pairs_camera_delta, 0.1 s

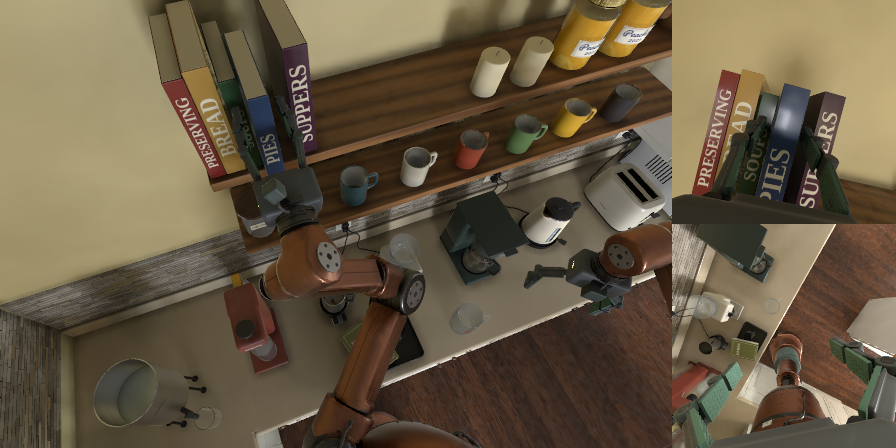R 526 172 875, 1 48 88, 91 37 -21, 138. L -124 -180 616, -33 -91 24, 94 -30 15, 62. Camera 2499, -1 -48 -88

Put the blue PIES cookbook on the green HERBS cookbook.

R: position x=+0 y=+1 z=-1 | L: position x=-2 y=+12 z=+27 rotation rx=+4.4 ry=-1.4 rz=+0.7
